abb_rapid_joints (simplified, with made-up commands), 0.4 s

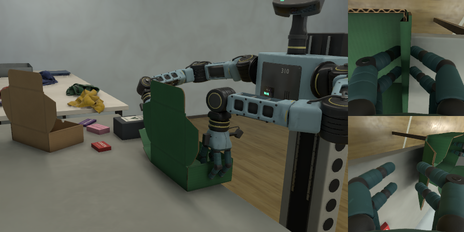R joints 63 73 -72 87 -49 75 86, 463 -284 848, -3 74 -67, -12 66 74, 31, tips 19 -23 131, 19 24 131, -19 23 131, -19 -23 131. L joints 76 43 -82 109 -101 89 161, 446 127 824, 3 -3 -100, -10 99 -4, 8, tips 19 12 131, 19 -12 132, -19 -13 131, -19 13 131. Torso joints 600. Base. Camera 914 884 1210, -39 -89 -24, -92 40 2
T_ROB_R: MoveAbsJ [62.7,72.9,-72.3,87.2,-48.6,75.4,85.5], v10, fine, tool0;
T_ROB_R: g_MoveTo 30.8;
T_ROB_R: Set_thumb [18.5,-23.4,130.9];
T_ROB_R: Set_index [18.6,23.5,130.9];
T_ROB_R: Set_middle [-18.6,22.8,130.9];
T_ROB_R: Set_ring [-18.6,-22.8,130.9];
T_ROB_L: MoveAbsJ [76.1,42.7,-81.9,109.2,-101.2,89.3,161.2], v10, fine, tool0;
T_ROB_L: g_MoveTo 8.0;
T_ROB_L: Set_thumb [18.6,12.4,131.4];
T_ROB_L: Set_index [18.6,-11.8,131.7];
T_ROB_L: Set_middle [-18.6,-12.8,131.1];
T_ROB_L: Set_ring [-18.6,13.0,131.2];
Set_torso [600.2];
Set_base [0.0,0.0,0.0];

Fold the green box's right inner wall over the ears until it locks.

T_ROB_R: MoveAbsJ [61.1,72.8,-73.1,90.2,-50.4,70.9,85.6], v50, fine, tool0;
T_ROB_R: Set_thumb [18.5,-24.2,130.9];
T_ROB_R: Set_index [18.6,23.6,130.9];
T_ROB_R: Set_ring [-18.6,-22.7,131.0];
T_ROB_L: g_MoveTo 0.0;
T_ROB_L: Set_thumb [18.6,-1.5,124.7];
T_ROB_L: Set_index [18.6,9.7,120.8];
T_ROB_L: Set_middle [-18.6,6.3,121.6];
T_ROB_L: Set_ring [-18.6,-6.7,121.7];
